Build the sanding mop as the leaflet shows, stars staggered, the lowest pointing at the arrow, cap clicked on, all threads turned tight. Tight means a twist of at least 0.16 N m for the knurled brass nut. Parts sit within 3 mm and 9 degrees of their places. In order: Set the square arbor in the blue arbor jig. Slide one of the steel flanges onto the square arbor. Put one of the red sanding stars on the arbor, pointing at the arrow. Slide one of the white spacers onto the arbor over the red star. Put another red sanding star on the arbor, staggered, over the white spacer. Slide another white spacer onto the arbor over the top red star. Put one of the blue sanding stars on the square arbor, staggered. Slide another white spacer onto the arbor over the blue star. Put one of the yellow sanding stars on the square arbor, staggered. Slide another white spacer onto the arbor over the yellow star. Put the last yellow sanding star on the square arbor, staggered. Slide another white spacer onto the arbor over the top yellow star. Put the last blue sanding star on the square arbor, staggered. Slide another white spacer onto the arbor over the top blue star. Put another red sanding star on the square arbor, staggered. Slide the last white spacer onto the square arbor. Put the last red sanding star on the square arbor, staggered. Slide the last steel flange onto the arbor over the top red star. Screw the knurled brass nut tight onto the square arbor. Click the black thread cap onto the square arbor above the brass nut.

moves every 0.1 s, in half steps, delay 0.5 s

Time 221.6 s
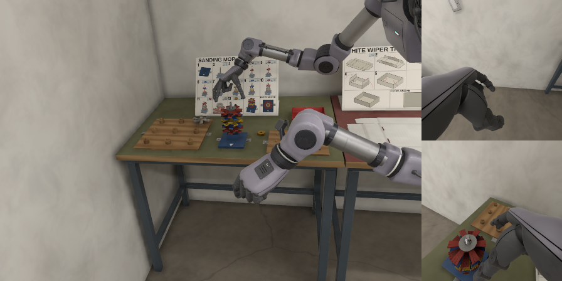C529 R502637589501592460400504507096t515489623i526604625m505606625r489540566l473537559e598600571 L509637421494593535595494532036t515489624i524418626m505457574r489460566l473462559e613618401

R572502499520444511500t500510500i499490500m500489500
R566512487518446512500t500508500i500496500m500489500
R559528474516450513500t500502500i500495500m500495500
R546558460512458512500t500502500i500496500m500496500
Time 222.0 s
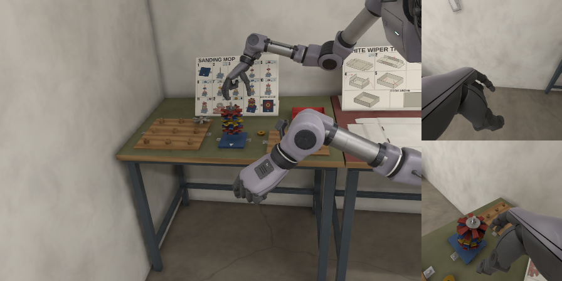C529 R514637594508596473402503481076t515502625i525593626m505595625r489540566l473537559e604599577 L509637421494593536595494532036t515489624i524418626m505457574r489460566l473462559e613618401

R531584452508470509500i500498500
R514604446505480507500t500509499i500496500m500495499r500500498l500501499
R502606449502490504500t500501500i500499500m500500499r500500501l500501500
R497590462m500501500r500500501l500500501
